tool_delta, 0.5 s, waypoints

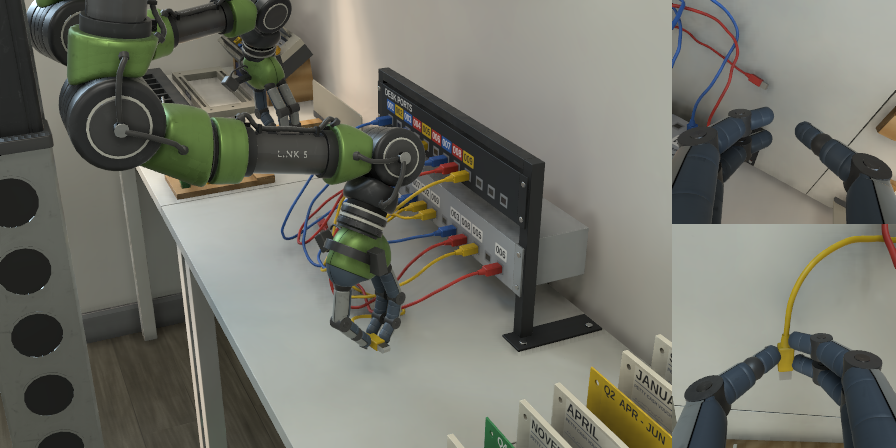R 26 652 1020, 12 99 -2, 75 -8 65, 7, tips 0 -11 144, 12 12 146, -12 13 146. L -115 572 1570, 26 95 -18, -56 30 77, 19, tips 0 18 145, 12 -17 146, -12 -17 147. Base. Camera 1527, -1 43 90, 100 3 0

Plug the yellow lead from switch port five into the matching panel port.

R610471448475507464493t500517492i500486494m500485494 L502509507500499498501t500501500i500500500m500500500 B500500500
